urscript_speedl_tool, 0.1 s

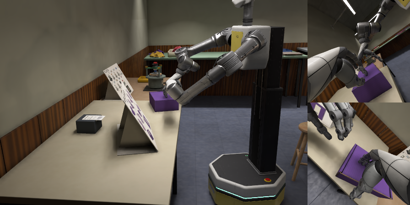R 127 505 1951, 13 99 1, -99 13 -8, 98, tips 9 -7 134, 24 108 135, 6 108 134, -11 109 131. L 103 456 1818, -6 69 72, 6 72 -69, 39, tips 14 -23 134, 25 -79 135, 6 -79 135, -11 -79 131. Base. Camera 1385, -1 28 96, 100 3 0

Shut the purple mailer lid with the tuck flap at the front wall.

speedl(in_tool([0.000, 0.000, 0.000, 0.00, 0.00, 0.00]), a=5) # right
rq_move(12) # right
set_thumb([0.000, 0.000, 0.000]) # right
set_index([0.000, 0.000, 0.000]) # right
set_middle([0.002, 0.009, 0.000]) # right
set_ring([0.000, 0.000, 0.000]) # right
speedl(in_tool([0.000, 0.000, 0.000, 0.00, 0.00, 0.00]), a=5) # left
rq_move(159) # left
set_thumb([0.000, 0.000, 0.000]) # left
set_index([0.000, 0.000, 0.000]) # left
set_middle([0.000, 0.000, 0.000]) # left
set_ring([0.000, 0.000, 0.000]) # left
set_base([0.000, 0.000, 0.00])
